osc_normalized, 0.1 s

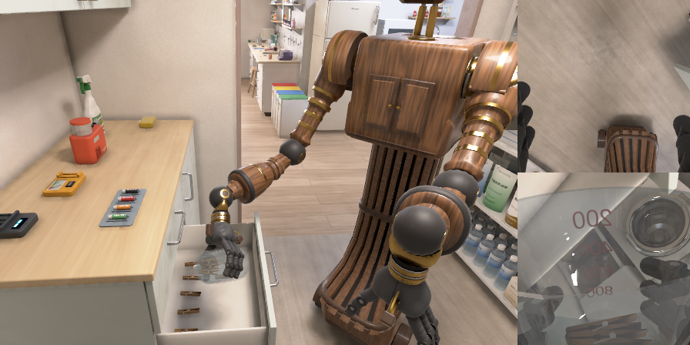R 705 -217 239, 60 56 -57, -29 82 49, 71, tips 0 -47 144, 23 41 146, 0 41 147, -23 42 147. L 700 237 382, 0 0 -100, 0 -100 0, 126, tips 0 76 145, 23 -74 147, 0 -74 147, -23 -74 147. Camera 1178 305 922, -69 -56 -46, -64 77 2

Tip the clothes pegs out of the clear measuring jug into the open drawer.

[0.081, 0.081, 0.081, 0.081, 0.090, -0.063, 0.11, 0.000, 0.000, 0.000, 0.000, 0.000, 0.000, 0.000, 0.000, 0.000, 0.000, 0.000, 0.000, 0.000, 0.000, 0.000, 0.000, 0.000, 0.000, -1.00, 0.000, 0.000, 0.000, 0.000, 0.000, 0.000, 0.000, 0.000, 0.000, 0.000, 0.000, 0.000]
